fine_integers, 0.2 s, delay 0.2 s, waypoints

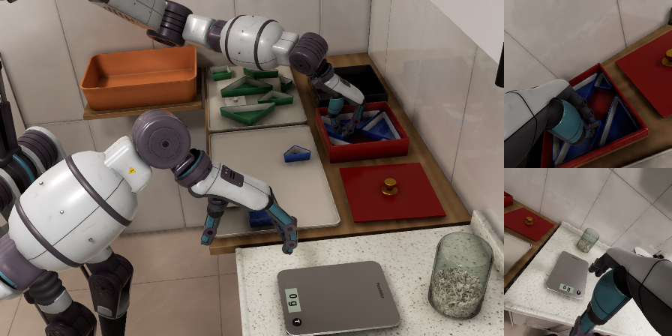R 597 -121 204, 0 0 -100, 97 26 0, 119, tips 21 -14 152, 30 130 154, 6 130 155. L 620 534 42, -8 -5 -100, -86 -50 10, 0, tips 21 -48 153, 34 -65 154, 9 -67 154. Base. Camera 899 -774 864, -32 75 -58, 93 36 -6
59684,-12139,20370,-19086,-24952,10,11900,2129,-1359,15191,2993,12960,15360,576,13027,15451,61960,53416,4182,26433,-15274,-698,0,2115,-4777,15264,3354,-6507,15450,862,-6698,15397,0,0,0

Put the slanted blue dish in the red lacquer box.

59704,-12169,20382,-19086,-24952,11,11900,2124,-1353,15192,2996,12954,15362,572,13022,15453,61924,53447,3736,26455,-15277,-699,44,2280,-5983,14831,3212,-5916,15202,832,-6209,15139,-9,13,2
